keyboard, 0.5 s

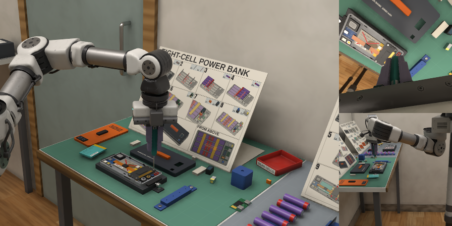R -24 515 1022, 0 100 0, 99 0 15, 14. Base. Camera 1466, 1 38 92, 100 -3 0

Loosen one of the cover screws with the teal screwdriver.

> q62 x14
